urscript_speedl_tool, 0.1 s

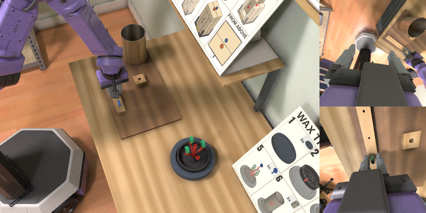R -157 968 705, -6 99 13, 93 0 37, 22. L -285 701 980, 0 100 0, 71 0 -71, 94. Base. Camera 1010, 0 84 55, 100 0 0

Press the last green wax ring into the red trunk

speedl(in_tool([0.000, 0.000, 0.000, 0.00, 0.00, 0.00]), a=5) # right
rq_move(255) # right
speedl(in_tool([0.000, 0.000, 0.000, 0.00, 0.00, 0.00]), a=5) # left
rq_move(0) # left
set_base([0.000, 0.000, 0.00])
